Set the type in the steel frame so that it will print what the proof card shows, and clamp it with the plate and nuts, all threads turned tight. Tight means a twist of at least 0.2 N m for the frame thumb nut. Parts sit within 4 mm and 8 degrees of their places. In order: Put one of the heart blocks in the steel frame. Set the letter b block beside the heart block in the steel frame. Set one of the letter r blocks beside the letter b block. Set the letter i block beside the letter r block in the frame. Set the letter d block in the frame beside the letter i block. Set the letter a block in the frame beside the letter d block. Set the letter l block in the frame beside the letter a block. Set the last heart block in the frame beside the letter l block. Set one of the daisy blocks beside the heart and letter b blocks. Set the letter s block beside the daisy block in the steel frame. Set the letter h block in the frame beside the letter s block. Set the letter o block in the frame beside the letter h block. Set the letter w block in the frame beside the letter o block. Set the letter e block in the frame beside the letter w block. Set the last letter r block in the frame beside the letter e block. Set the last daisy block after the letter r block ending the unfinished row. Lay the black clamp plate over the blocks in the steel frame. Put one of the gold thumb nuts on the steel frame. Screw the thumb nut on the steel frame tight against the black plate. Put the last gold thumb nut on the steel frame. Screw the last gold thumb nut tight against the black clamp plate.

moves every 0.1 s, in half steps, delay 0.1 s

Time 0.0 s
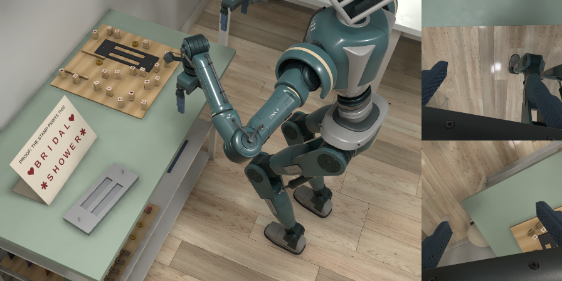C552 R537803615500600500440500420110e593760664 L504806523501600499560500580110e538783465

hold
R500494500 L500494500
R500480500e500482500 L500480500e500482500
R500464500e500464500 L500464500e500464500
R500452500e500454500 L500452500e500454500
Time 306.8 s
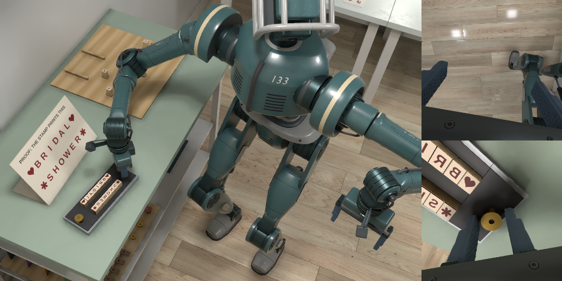C552 R449858491501600500463500593034e453811566 L608793407501600501421500562110e667770439

R498500499499460502500
R496498498499414502500
R498498499499388502500
R500500500500382500500
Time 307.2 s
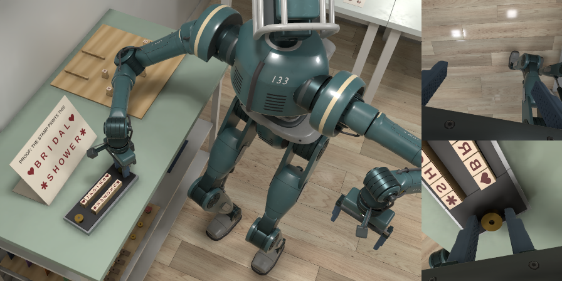C552 R449858491500600500428500569034e451809566 L608793407501600501421500562110e667770439

R500500500500382500500
R500500500500382500500
R500500500502382501500
R500500500502382501500
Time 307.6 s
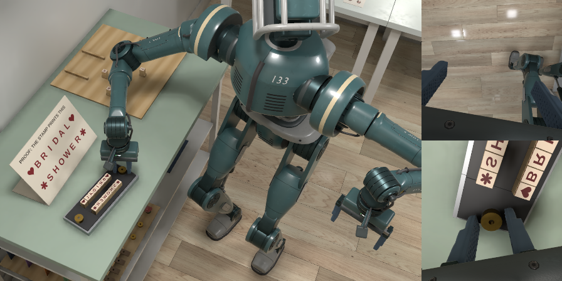C552 R449858491500600500401500489034e448804567 L608793407501600501421500562110e667770439

R500500500501382498500
R500500500501382498500
R499500502500382500500
R502500501500382500500
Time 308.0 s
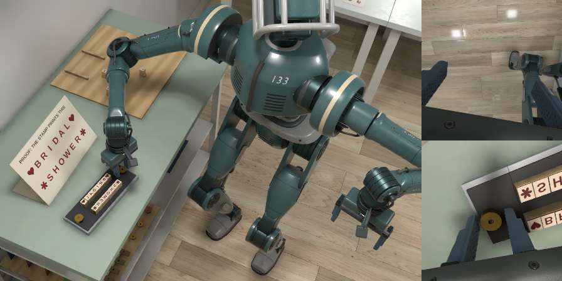C552 R449858491500600500444500417034e446800567 L608793407501600501421500562110e667770439

R500500500500380500500
R500500500500382500500
R500500500501382498500
R500500500502384501478
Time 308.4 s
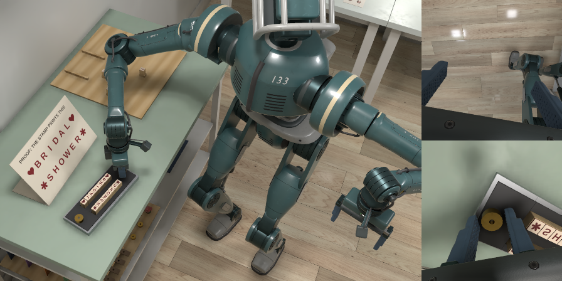C552 R449858491500600499528499404034e445796567 L608793407501600501421500562110e667770439

R499500502502420501500
R500500500500466500500
hold
R499500502500504500500
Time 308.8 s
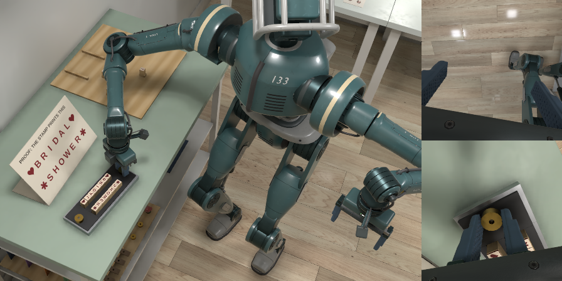C552 R449858491500600500568500427025e444795566 L608793407500600501421500562110e667770439

R499500502500540500500
R499500502500586500500
R500500500500612500500
R500500500500618500500
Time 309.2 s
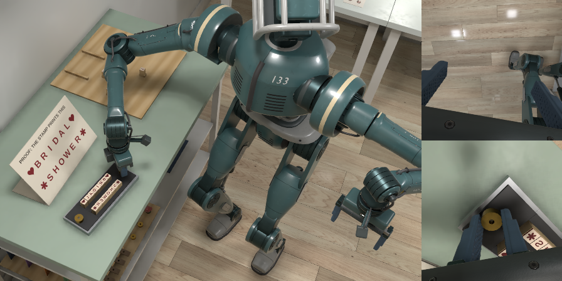C552 R449858491500600500534500406025e444795566 L608793407501600501421500562110e667770439

R500500500500622500500
R500500500500620500500
R500500500499620502500
R500500500499618502500
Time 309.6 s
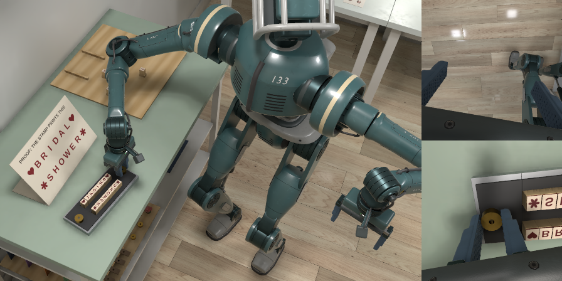C552 R449858491500600500449500414025e446798566 L608793407500600501421500562110e667770439

R500500500497618501500e512522504
R498500499497620501500
R498500499497620501500
R498500499500618500500
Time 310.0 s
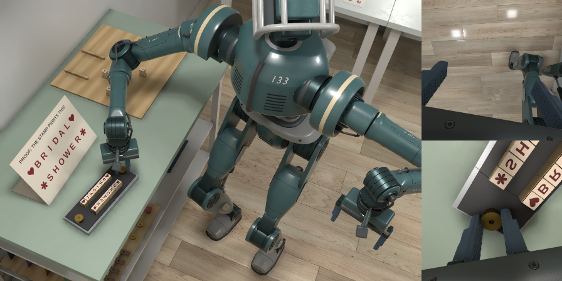C552 R449858491500600500401500484025e448803567 L608793407500600501421500562110e667770439

R498500499500618500500
R498498499499618502500
R498498499499620502500
R498498499499616502510
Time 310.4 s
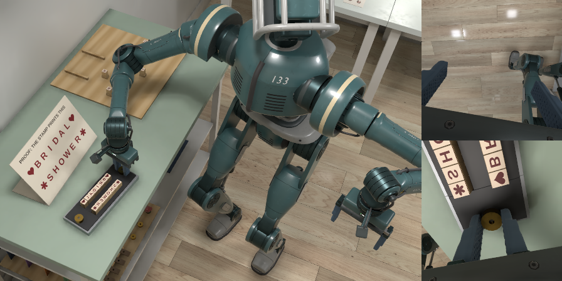C552 R449858491500600500424500565025e450807567 L608793407501600501421500562110e667770439

R498498499499580502509
R500500500500534500500
hold
R500500500500496500500
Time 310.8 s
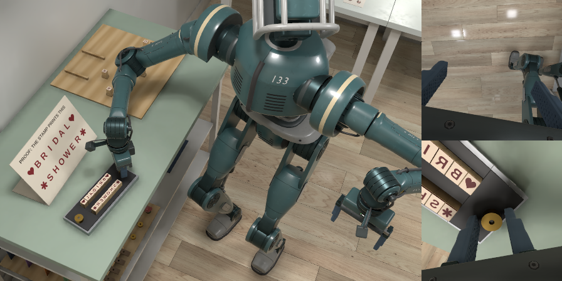C552 R449858491500600500462500593034e452810566 L608793407501600501421500562110e667770439

R501500498500460500500e498498499
R500500500500414500500
R500502500500388500500
R500502500502382501500
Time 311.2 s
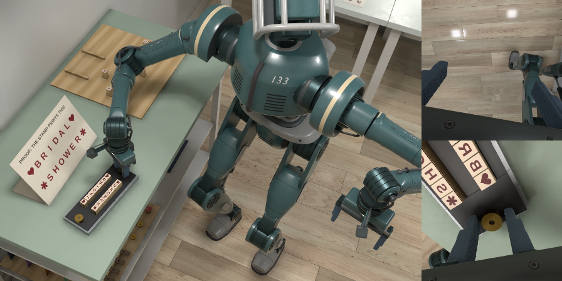C552 R449858491500600500428500570034e451809566 L608793407501600501421500562110e667770439

R500500500502380501500
R500500500500382500500
R502500501501382498500
R499500502501380498500
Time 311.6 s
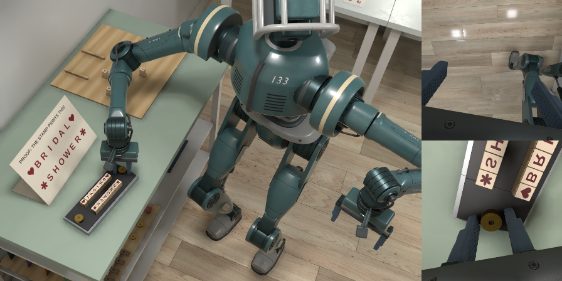C552 R449858491499600500401499490034e448804567 L608793407501600501421500562110e667770439

R500500500500382500500
R500500500500382500500
R502500501500382500500
R500500500501382498500
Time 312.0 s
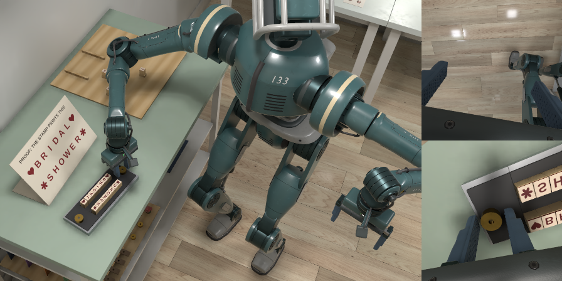C552 R449858491500600500444500417034e446800567 L608793407501600501421500562110e667770439

R500500500501382498500
R500500500500382500500
R500500500500382500500
R500500500500384500478
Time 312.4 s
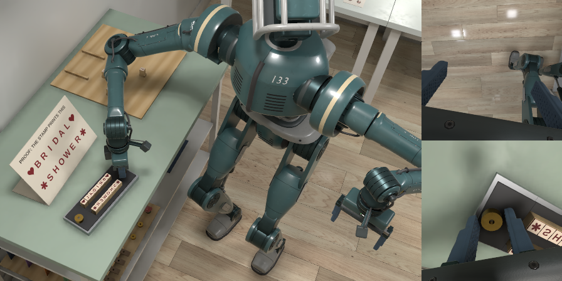C552 R449858491500600500528500404034e445796566 L608793407501600501421500562110e667770439

R499500502500420500500
R500500500500466500500
hold
R499500502502504501500
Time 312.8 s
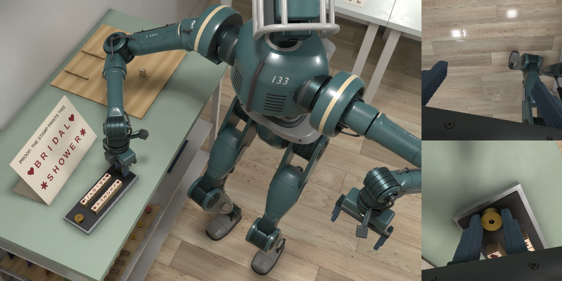C552 R449858491501600500569499427025e444795566 L608793407501600501421500562110e667770439

R499500502502540501500
R499500502500586500500
R499500502500612500500
R500500500500618500500
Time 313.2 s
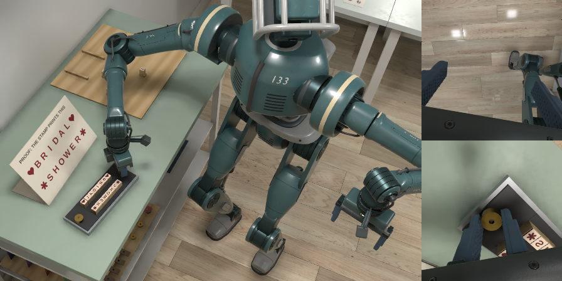C552 R449858491500600500534500406025e444795566 L608793407500600501421500562110e667770439

R500500500500618500500
R500500500500618500500
R500500500500618500500
R500500500500618500500
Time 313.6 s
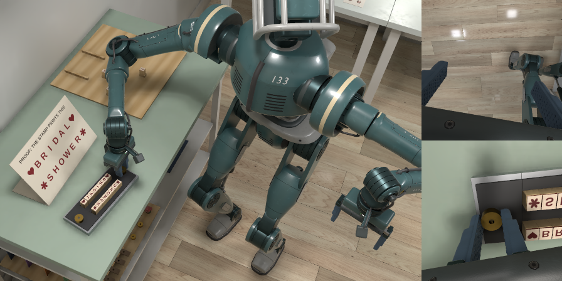C552 R449858491500600500449500414025e446798567 L608793407500600501421500562110e667770439

R500500500499618502500e511522501
R498500499499620502500
R498500499499620502500
R498500499499618502500
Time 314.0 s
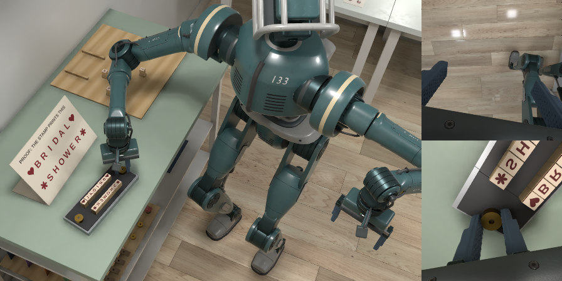C552 R449859491500600500401500484025e448803567 L608793407500600501421500562110e667770439

R498498499499618502500
R498498499499618502500
R498498499499618502500
R496498498499614502500
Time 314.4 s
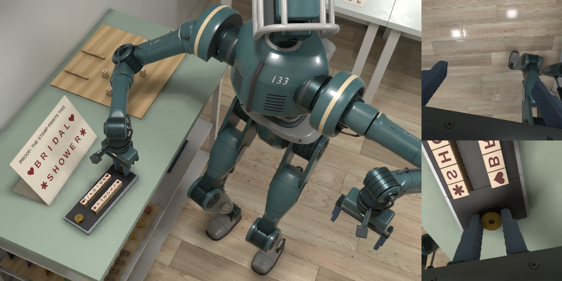C552 R449859491500600500424500565025e450807566 L608793407500600501421500562110e667770439

R496498498499580502500e514520498
R496498498499534502500
hold
R496498498499500502500
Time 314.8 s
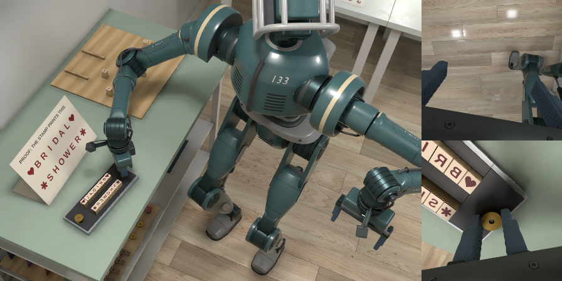C552 R449859491501600501462500592025e453810566 L608793407500600501421500562110e667770439

R500500500500500500500
hold
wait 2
R500500500500498500510
R500500500500500500509
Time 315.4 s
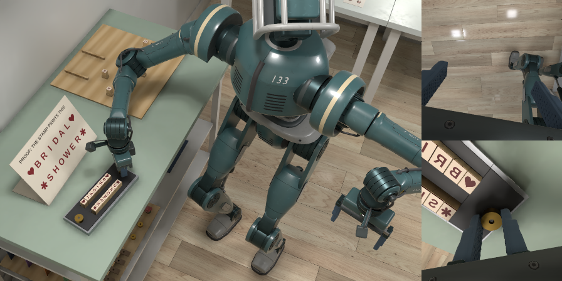C552 R449859491501600501462500592025e453810566 L608793407501600501421500562110e667770439

R500500500500500500500
hold
hold
R500500500499470502500
R498500499499422502500
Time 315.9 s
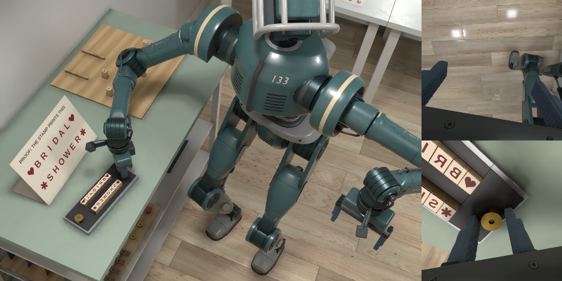C552 R449859491500600500462500592034e453810566 L608793407501600501421500562110e667770439

R498498499500392500500
R500500500500384500500
R500500500500382500500
R500500500500380500500
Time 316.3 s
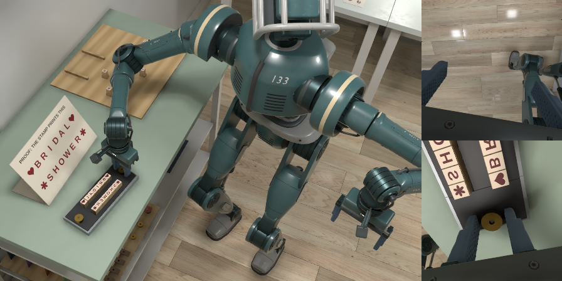C552 R449859491500600500412500547034e450806567 L608793407501600501421500562110e667770439

R500500500503382499500
R500500500502382501500
R500500500500382500500
R499500502501380498500
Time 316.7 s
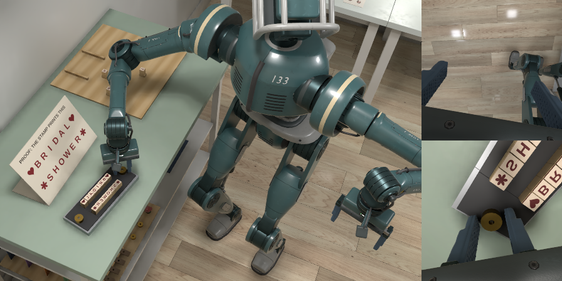C552 R449859491500600500407500462034e447802567 L608793407501600501421500562110e667770439

R499500502501382498500
R502500501500382500500
R502500501500382500500
R500500500500382500500
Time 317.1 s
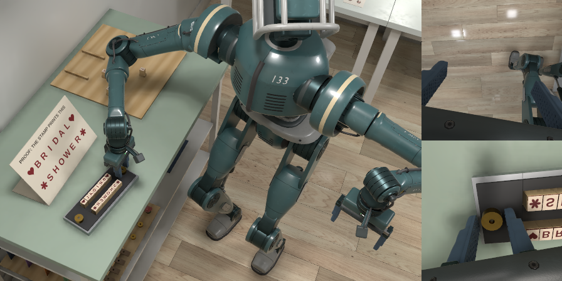C552 R449859491500600500470500404034e446798567 L608793407501600501421500562110e667770439

R498500499500382500500
R500500500500382500478
R500500500503412499500
R500498500500458500500
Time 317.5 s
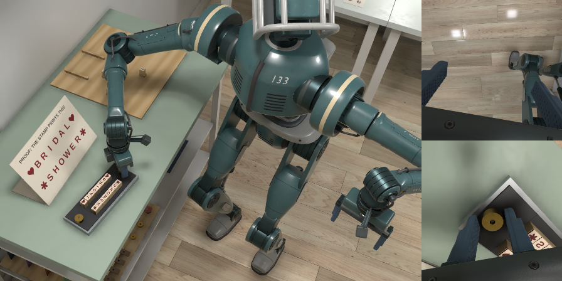C552 R449859491500600500554500416031e444795567 L608793407501600501421500562110e667770439

R499500502500490500500
hold
R499500502500532500500
R499500502500578500500
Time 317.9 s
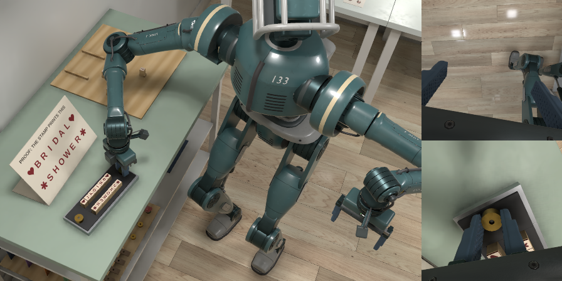C552 R449859491500600500569500427023e444794566 L608793407501600501421500562110e667770439

R499500502500610500500
R499500502500620500500
R499500502500622500500
R499500502500620500500
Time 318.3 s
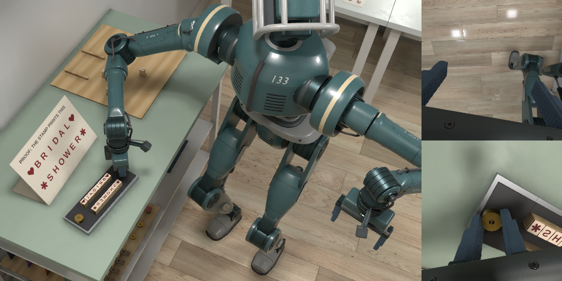C552 R449859491500600500507500400023e445797566 L608793407501600501421500562110e667770439

R500500500500620500500
R500500500500620500500
R500498500500620500500e512522504
R500498500499620502500
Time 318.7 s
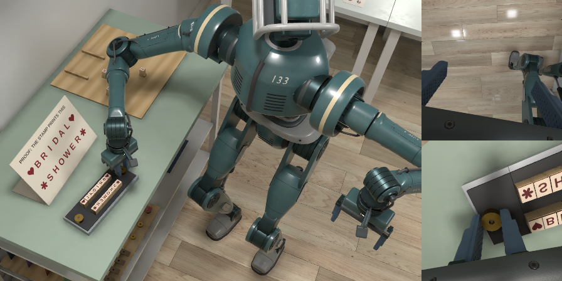C552 R449859491500600500427500431023e446800567 L608793407501600501421500562110e667770439

R500498500499618502500
R500498500499618502500
R500498500499618502500
R498498499499620502500
